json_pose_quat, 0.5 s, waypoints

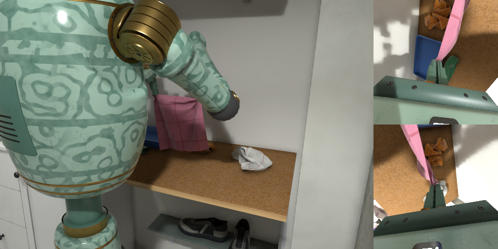R 504 -54 283, 43 10 -90, 88 18 44, 2. L 462 152 283, 43 9 -90, -88 -18 -44, 2. Base. Camera -384 -652 440, 77 58 -25, 60 -80 1
{"right": {"position": [0.504, -0.054, 0.283], "rotation": [0.139, 0.614, 0.756, 0.177], "gripper": 0.002}, "left": {"position": [0.462, 0.152, 0.283], "rotation": [0.176, -0.754, 0.617, -0.143], "gripper": 0.002}, "base": [0.000, 0.000, 0.000]}

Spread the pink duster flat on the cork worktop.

{"right": {"position": [0.507, -0.056, 0.282], "rotation": [0.140, 0.614, 0.756, 0.177], "gripper": 0.004}, "left": {"position": [0.463, 0.153, 0.282], "rotation": [0.172, -0.755, 0.617, -0.143], "gripper": 0.003}}
